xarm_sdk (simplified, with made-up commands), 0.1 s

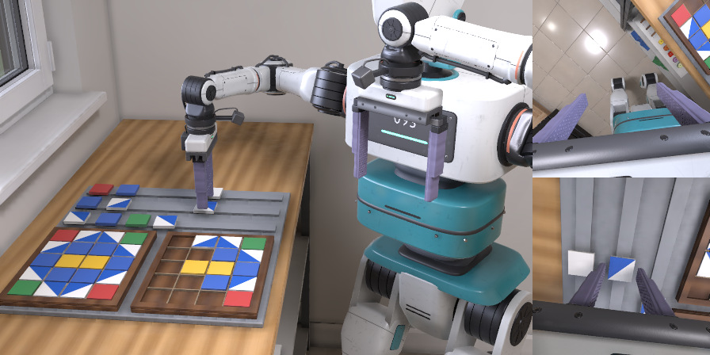R 224 -481 50, 0 0 -100, 81 59 0, 57. L 295 79 283, 0 0 -100, 0 -100 0, 128. Base. Camera 1230 681 787, -66 -63 -41, -68 73 -2
right.set_servo_cartesian([224.0, -480.9, 49.9, 179.9, 0.0, 126.1])
right.set_gripper_position(379)
left.set_servo_cartesian([294.8, 79.2, 283.0, 179.9, 0.0, 0.1])
left.set_gripper_position(850)
base.move(0.0, 0.0, 0.0)

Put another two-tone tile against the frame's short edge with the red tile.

right.set_servo_cartesian([224.1, -481.4, 38.2, 179.9, 0.0, 126.1])
